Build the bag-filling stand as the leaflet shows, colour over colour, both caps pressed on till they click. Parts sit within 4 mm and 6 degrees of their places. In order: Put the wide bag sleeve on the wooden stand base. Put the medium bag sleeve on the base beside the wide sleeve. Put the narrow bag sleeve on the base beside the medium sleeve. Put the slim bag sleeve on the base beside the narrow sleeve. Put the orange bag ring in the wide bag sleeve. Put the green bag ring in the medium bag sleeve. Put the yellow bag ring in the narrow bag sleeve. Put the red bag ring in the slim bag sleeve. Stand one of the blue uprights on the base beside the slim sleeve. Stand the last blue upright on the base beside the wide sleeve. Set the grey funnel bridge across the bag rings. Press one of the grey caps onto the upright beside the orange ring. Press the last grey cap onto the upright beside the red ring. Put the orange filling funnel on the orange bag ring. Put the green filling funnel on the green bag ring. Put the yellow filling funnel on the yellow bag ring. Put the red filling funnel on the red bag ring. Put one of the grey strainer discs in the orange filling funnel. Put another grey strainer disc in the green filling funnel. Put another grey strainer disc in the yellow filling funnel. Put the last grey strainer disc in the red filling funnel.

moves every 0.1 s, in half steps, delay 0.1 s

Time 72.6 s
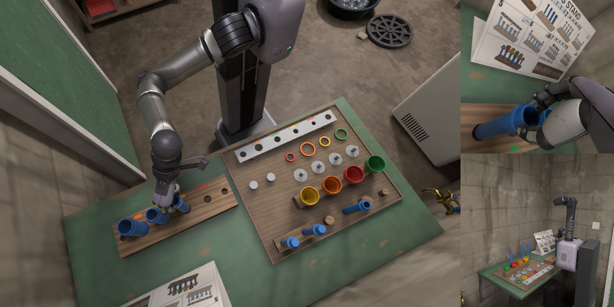C569 R456667278500600499467500406022t513521604i520556605m505555605r492537547e436651365

R500512502499500496500
R500512500
R500512500
R502512502
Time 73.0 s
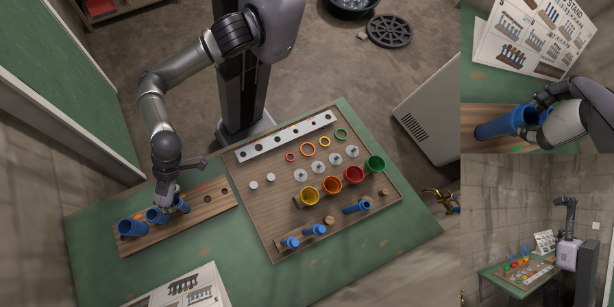C569 R456669278502600499467500406022t513521604i520556605m505555605r492537547e436652366

R502512502
R502512502
R502512502
R502512502
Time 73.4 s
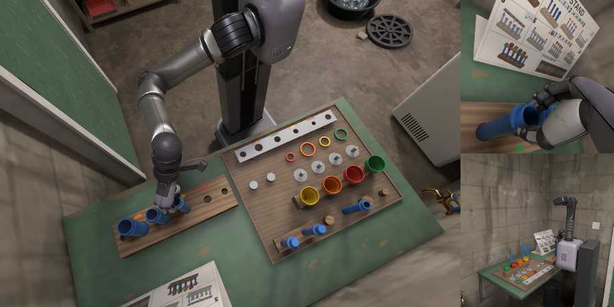C569 R456671278502600499467500406022t513521604i520556605m505555605r492537547e436652367

R502512500
R502510500
R502510500
R502512502
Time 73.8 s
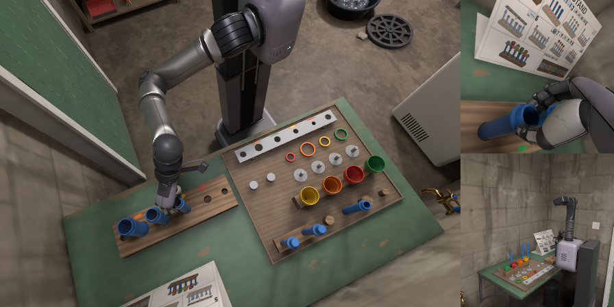C569 R456673278502600499467500406022t513521604i520556605m505555605r492537547e436653368

R502512502
R502510502
hold
hold
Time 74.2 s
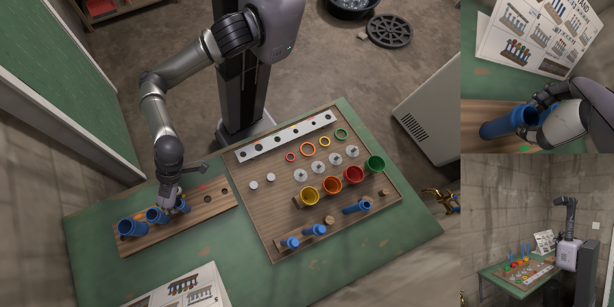C569 R456675278502600499467500406022t513521604i520556605m505555605r492537547e436654368

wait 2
Rt502516496i499491498m499493498
R502498502t501505499i500497499m500498499
Rt500499500i500501500m500501500
Rt500498500i500502500m501502500
Rt500497500i499503500m500503500
Rt500496500i500504500m500504500
Rt500493500i500507500m500508500r500499504
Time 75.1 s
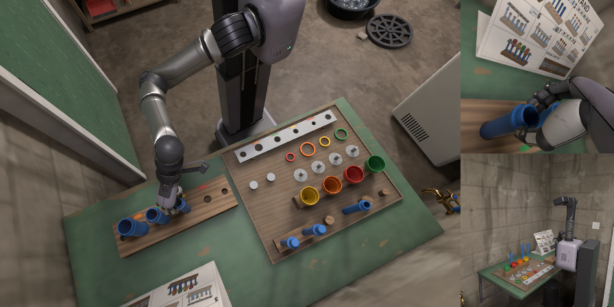C569 R456675278502600499467500406028t513518604i520559605m506558605r492537547e436654368

Rt500495500i500506500
Rr500499504
R502492500r500499504
R504470499r500499504
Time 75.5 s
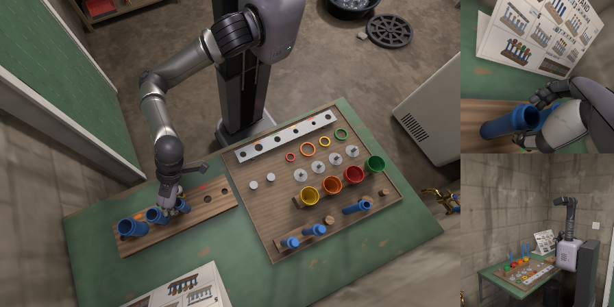C569 R456675278502600499467500406040t513513604i520566605m506565605r492535551e436654368

R514448499500498500500r500499504e502488481
R541440499500492500500
R576446500500484502500
R609462501500478502500
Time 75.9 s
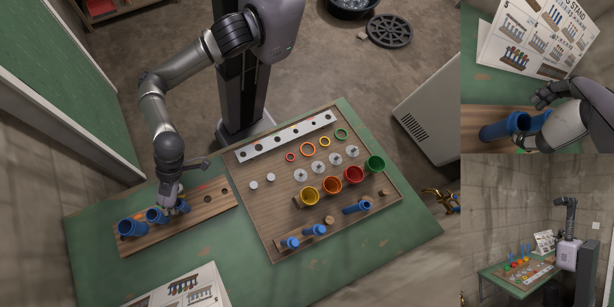C569 R460668278503600499469500405041t513512604i520566605m506566605r492534555e437652366

R631476502500472502500t500501500
R644484501500470500500
R648488503500468500500
R648488504500468500500
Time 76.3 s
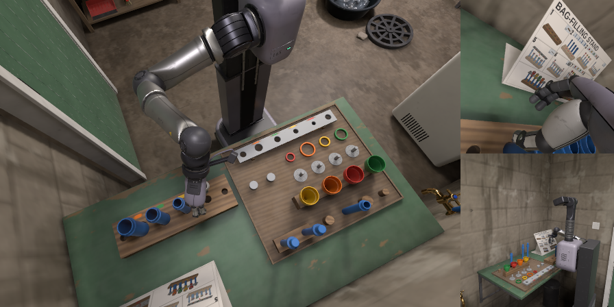C569 R480664278501600499484500401040t513513604i520566605m506566605r492534555e437643359

R648490504500468500500
R648490504500468500500
R650490504500468500500
R650490504500468500500
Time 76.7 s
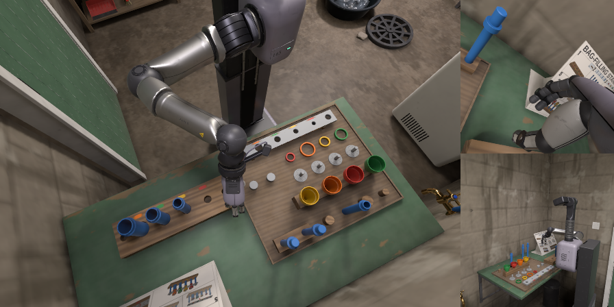C569 R504662278500600500502500400040t513513604i520566605m506566605r492534555e442627349

R650488504500468498500
R650488502500468498500
R650488502500468498500
R652490502500468500500
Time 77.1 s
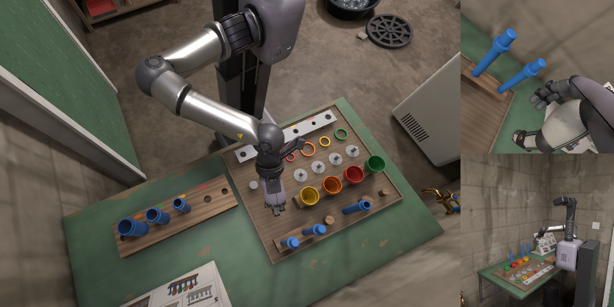C569 R528660278500600500520500402040t513513604i520566605m506566605r492534555e455610340

R651492500500468500500
R651496500500468498500e614474459
R651500498500468498500e615488463
R651508496500466498500e617502466
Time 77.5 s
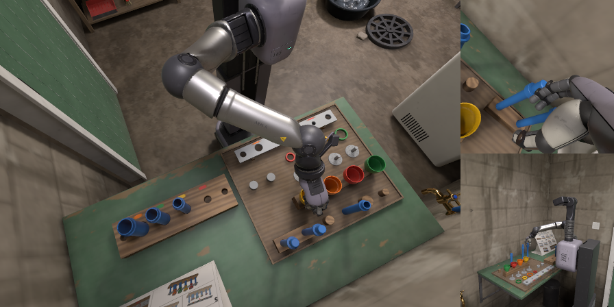C569 R553660278500600500537500407040t513513604i520566605m506566605r492534555e474601332

R650514494500466498500e622512469
R648520492500468498500e624524475
R641522492500470498500e619534480
R623524492498474498500
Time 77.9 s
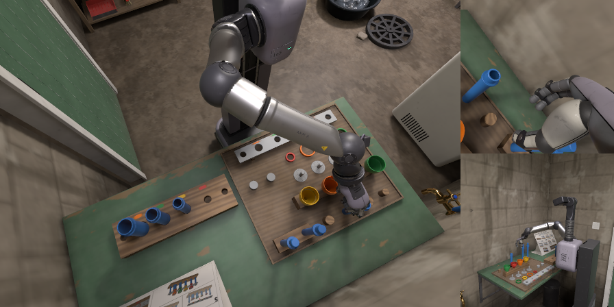C569 R577662277499600501553501415040t513513604i520566605m506566605r492534555e494602327

R599526493498478498500
R571530495498484498500
R546530496
R526522498
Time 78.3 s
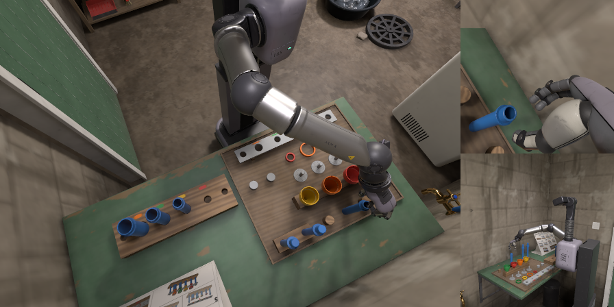C569 R592667276500600500563500422040t513513604i520566605m506566605r492534555e510608325

R512510499500498500500
hold
hold
hold
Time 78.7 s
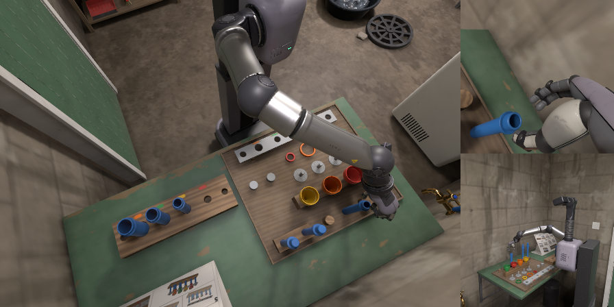C569 R595669275500600500564501423040t513513604i520566605m506566605r492534555e513610325

hold
hold
R499498504
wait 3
R501516504t500501500i500498500m500499500
R501534506498500498500t500504500m500498500
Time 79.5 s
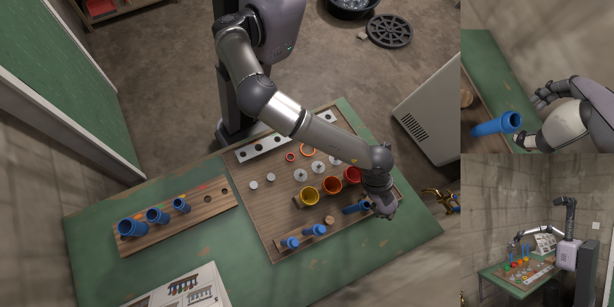C569 R594669275500600500564500423040t513513604i520566605m506566605r492534555e513610325

R501546506t500501500i500499500m500499500
R501544506i500499500
R501530504
hold
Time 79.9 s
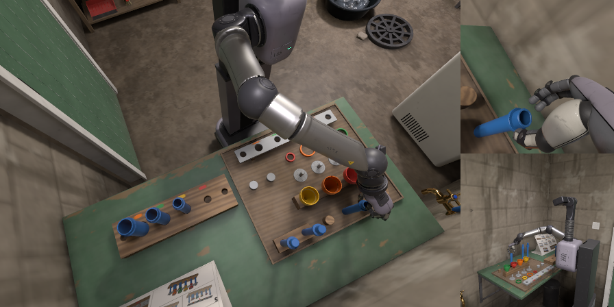C569 R595675276500600499564499423037t513515604i520564605m506564605r492534555e513612325

hold
hold
hold
Rt500505500i500495500m500495500
hold
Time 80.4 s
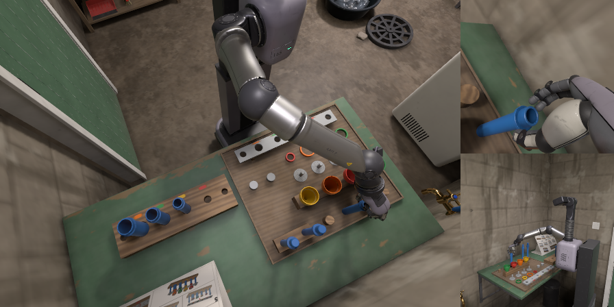C569 R595677276500600499564499423037t513514604i520564605m506564605r492534555e514612325

Ri500495500m500495500
Rt500504500i500494500m500495500
Rt500504500i500494500m500495500
Rt500504500i500494500m500495500
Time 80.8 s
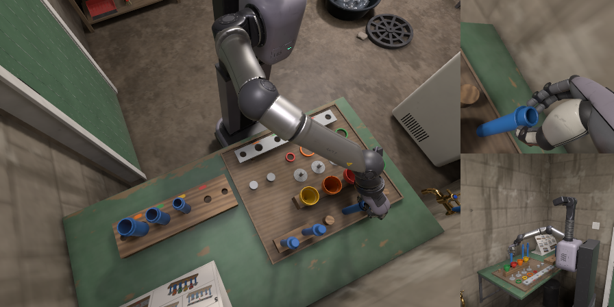C569 R595677276500600499564499423025t513520605i520557606m506558605r492534555e514612325

Rt500504500i500494500m500495500
Rt499500500i500499500m500495500
Rt500508498i499496498m500497498
Rt501517495i498493497m499494497r500500498
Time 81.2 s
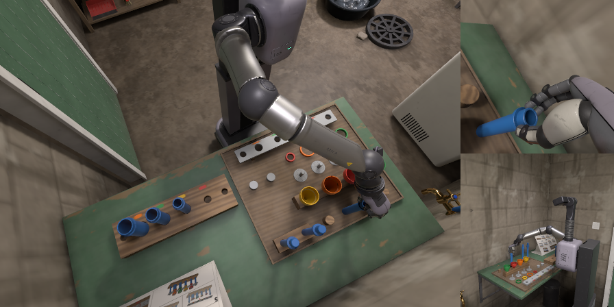C569 R595677276500600499564499423020t513520605i520553606m506553606r492534555e514612325

Rt502524492i498490496m499492496
Rt503521493r500500498
R501488504t503517495m500493497r500500498
R501468504t502513496i499490497m500495498r500500498e492494500
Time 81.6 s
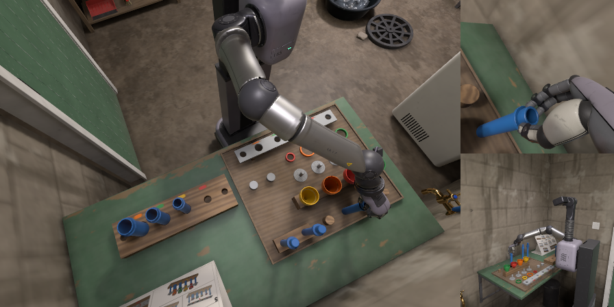C569 R595678276500600499564499423016t512524604i520553605m505552605r492534553e514612325

R498444502r500500498
R495428503t502514496r500500498
R476414503500504500500r500500498
R447406503500510500500
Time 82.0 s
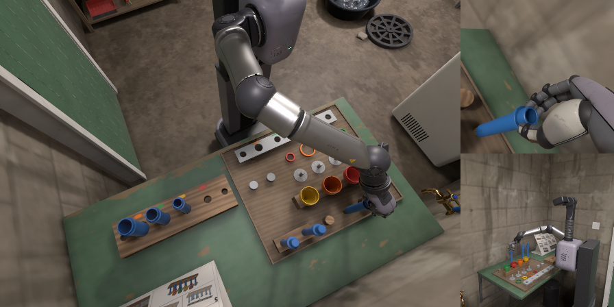C569 R594669276500600499564499423017t513523604i521553605m505552605r492534551e512610325

R418402501500518500500r500500498
R397406504500522502500e407450516
R382420505500524502500t502515495m500495498r500501498
R373438507500526502500t502517495i498489497m500494498
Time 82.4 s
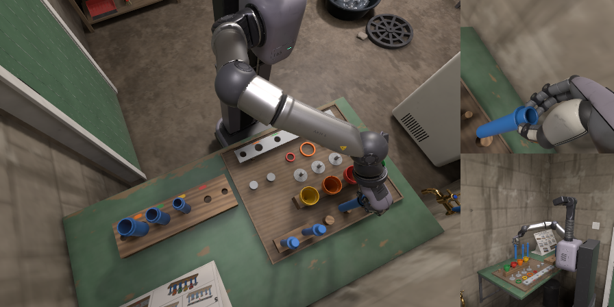C569 R581654276500600499556499417017t513523604i521553605m505552605r492534549e502601327

R365460511500528500500t503519493i497488496m500493497
R360478514500528500500t503520493i497487496m500492497r500501499e379496528
R356492515502530500500e380510532
R354500517502530502500e381522536
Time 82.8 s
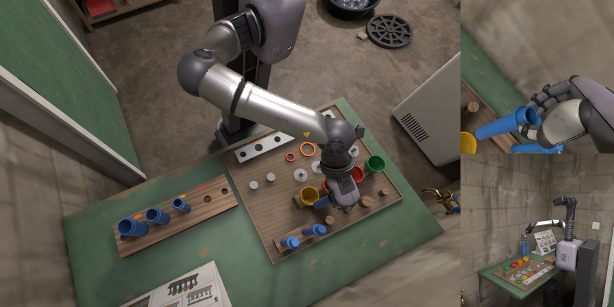C569 R559647277501600499543499410016t513524604i520553606m505552605r492536547e483597331

R356508517500530502500e386534539
R359516521500530502500
R359522521500530502500
R357526521500530502500
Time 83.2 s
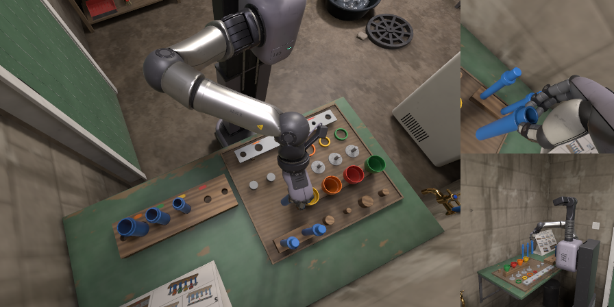C569 R535649279500600499527499404016t513524604i520553606m505552605r492536547e463602337

R359528521500530502500
R359530521500530502500
R361530520502528502500
R361530520500528502500e439640560
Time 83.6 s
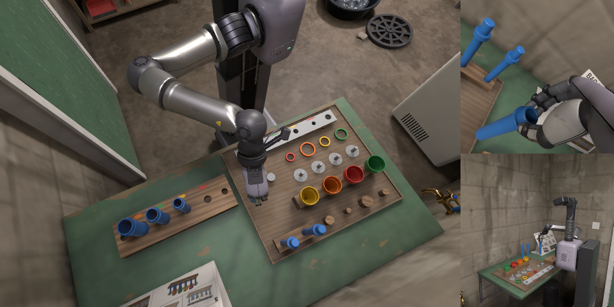C569 R511653282500600499510499401016t513524604i520553606m505552605r492536547e447616346

R361530520500530502500
R359530519500530502500
R368530516500528502500
R388532514500524502500
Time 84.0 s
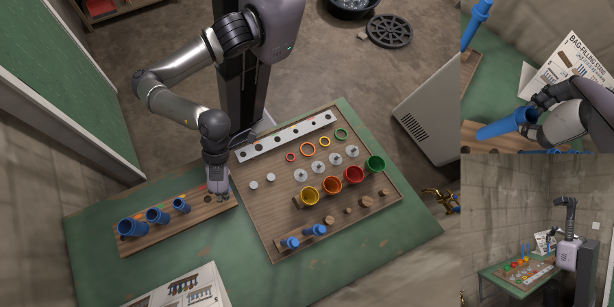C569 R489658285501600499494499400016t513524604i520553606m505552605r492536547e438639356

R419538512500518502500
R448542507502512502500
R472538504
R488524501500504502500t501513496i499489496m500496498
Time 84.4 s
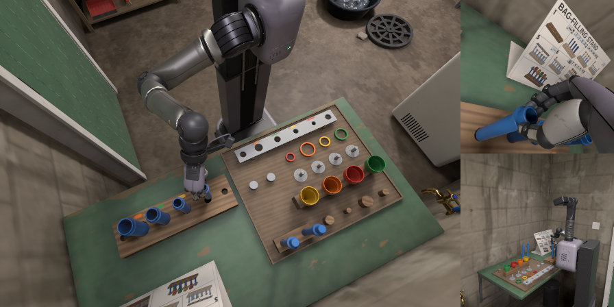C569 R476664287501600499485500401016t513524604i520553606m505552605r492536547e437651365

R496510501
hold
Ri498490497
hold
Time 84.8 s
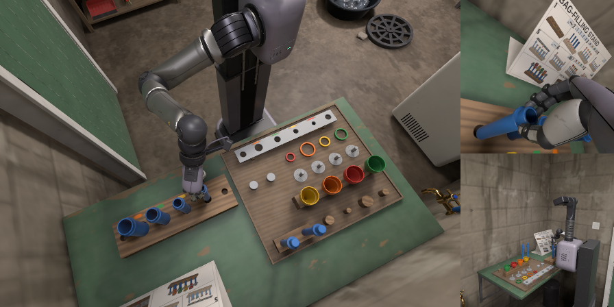C569 R475667287500600499484499401016t512523604i521553605m505552604r492536547e437652366

hold
Rt503514497
hold
R504500499
